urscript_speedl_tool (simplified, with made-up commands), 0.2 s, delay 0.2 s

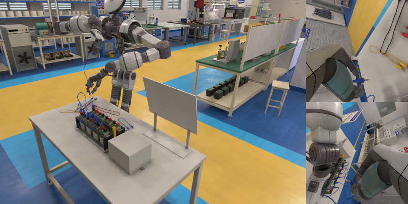R -430 382 1615, -34 88 -35, 68 -3 -73, 1, tips 22 41 153, 25 68 154, 9 56 79. L -478 682 1564, -31 76 -58, 87 -3 -50, 17, tips 21 -32 153, 23 -84 155, 9 -54 93. Base. Camera 920, 1 44 90, 100 -3 0

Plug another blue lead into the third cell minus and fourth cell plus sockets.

right: speedl(in_tool([0.000, 0.000, 0.000, 0.00, 0.00, 0.00]), a=5)
right: rq_move(255)
right: set_thumb([0.000, 0.000, 0.000])
right: set_index([0.000, 0.000, 0.000])
right: set_middle([0.000, 0.000, 0.000])
left: speedl(in_tool([0.000, 0.000, 0.004, 0.00, 0.00, 0.00]), a=5)
left: rq_move(219)
left: set_thumb([0.000, 0.000, 0.000])
left: set_index([0.000, 0.000, 0.000])
left: set_middle([0.000, 0.000, 0.000])
set_base([0.000, 0.000, 0.00])
